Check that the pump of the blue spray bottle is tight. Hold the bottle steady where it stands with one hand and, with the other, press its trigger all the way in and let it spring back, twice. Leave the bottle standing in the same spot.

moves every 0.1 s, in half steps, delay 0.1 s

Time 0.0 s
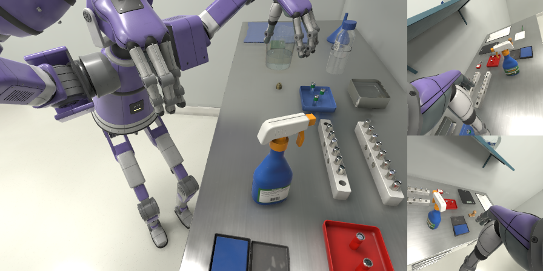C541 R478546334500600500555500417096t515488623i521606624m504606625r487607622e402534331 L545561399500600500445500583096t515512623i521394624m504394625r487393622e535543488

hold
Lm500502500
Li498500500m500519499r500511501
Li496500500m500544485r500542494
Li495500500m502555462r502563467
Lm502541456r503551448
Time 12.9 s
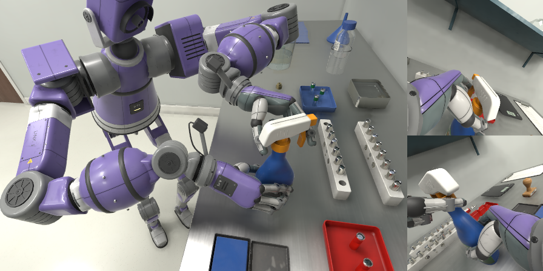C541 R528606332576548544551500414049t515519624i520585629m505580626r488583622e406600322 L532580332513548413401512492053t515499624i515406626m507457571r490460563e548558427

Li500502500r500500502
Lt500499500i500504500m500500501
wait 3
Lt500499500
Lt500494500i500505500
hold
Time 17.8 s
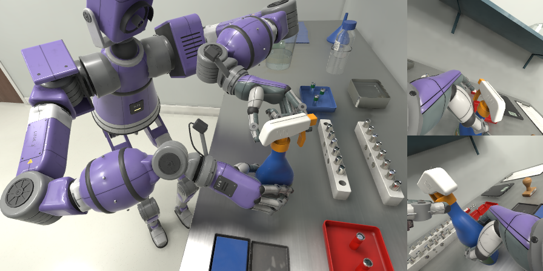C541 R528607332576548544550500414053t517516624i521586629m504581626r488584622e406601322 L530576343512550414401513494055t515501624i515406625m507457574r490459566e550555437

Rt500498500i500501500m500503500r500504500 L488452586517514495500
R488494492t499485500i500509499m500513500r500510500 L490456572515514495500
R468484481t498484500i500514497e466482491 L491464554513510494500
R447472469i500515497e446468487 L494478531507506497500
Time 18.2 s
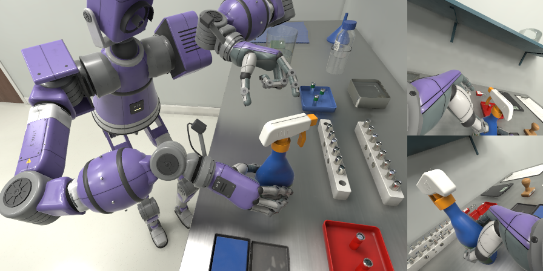C541 R525605330576548544550500414073t516505625i521593628m504592626r488593622e403599321 L528567358506558419402517505055t515501624i515406625m507457574r490459566e550552453

R432462460i500512497
R426452456 L501500502
R427444458500500500500i500504499
R438450464
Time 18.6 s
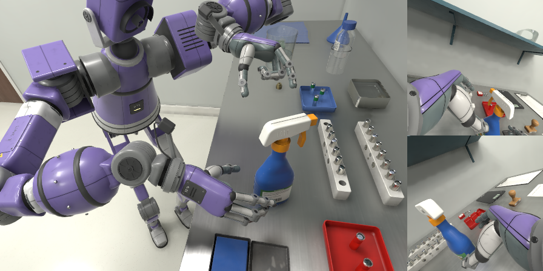C541 R513597323576548544550500414085t515499624i521604625m504595626r488595622e392593320 L528566360506559419402518506055t515501624i515406625m507457574r490459566e550552455

R452456471i500499500
R473474483
R489490494i500497501
Ri500497501
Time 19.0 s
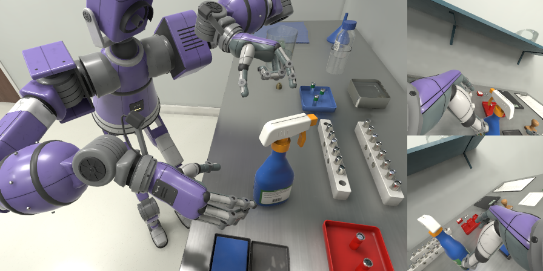C541 R504590318576548544550500413085t515499624i521603625m504595626r488595622e382587320 L528566360506559419402518506055t515501624i515406625m507457574r490459566e550552455

Ri500496501
Ri500496500
Ri500496500
Ri500496500
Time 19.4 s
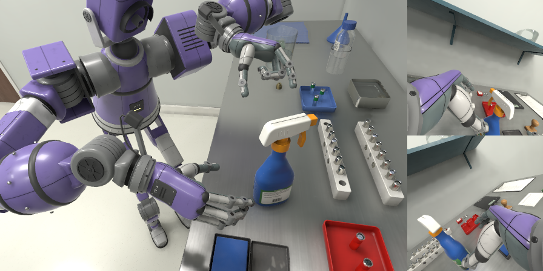C541 R504590318576548544550500414082t515499624i521598626m504595626r488595622e382587320 L528566360506559419402518506055t515501624i515406625m507457574r490459566e550552455

Ri500497500
hold
hold
hold
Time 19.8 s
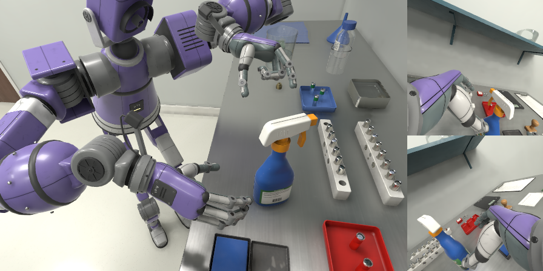C541 R504590318576548544550500414080t515499624i521594626m504595626r488595622e382587320 L528566360506559419402518506055t515501624i515406625m507457574r490459566e550552455

hold
hold
hold
hold
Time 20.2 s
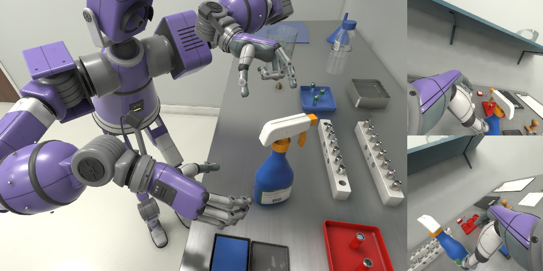C541 R504590318576548544550500414080t515499624i521594626m504595626r488595622e382587320 L528566360506559419402518506055t515501624i515406625m507457574r490459566e550552455

done
